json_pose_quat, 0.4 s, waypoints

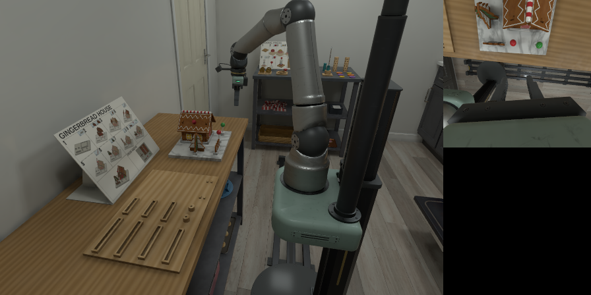R 344 -362 225, 5 4 -100, 18 -98 -3, 40. Base. Camera 141 827 620, 20 -86 -47, -98 -22 -2
{"arm": {"position": [0.344, -0.362, 0.225], "rotation": [0.016, -0.996, -0.088, -0.025], "gripper": 0.040}, "base": [0.000, 0.000, 0.000]}

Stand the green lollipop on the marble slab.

{"arm": {"position": [0.340, -0.356, 0.251], "rotation": [-0.003, -0.996, -0.084, 0.002], "gripper": 0.110}}
